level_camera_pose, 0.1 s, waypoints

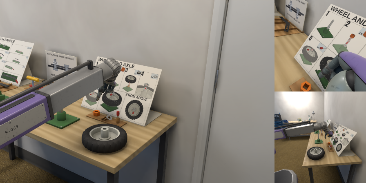R -164 534 1379, -33 94 5, 11 -2 99, 30, tips 15 13 122, 16 79 123, 6 36 87, -9 32 78, -19 32 70. Base. Camera 1473, 1 34 94, 100 -4 0
R459633595467594505511498599030t500500500i500500500m500500500r500500500l500500500 B500500500

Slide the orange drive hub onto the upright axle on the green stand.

R457648601460591509521499598016t501508499i501497500m500500501r500499499l501500501
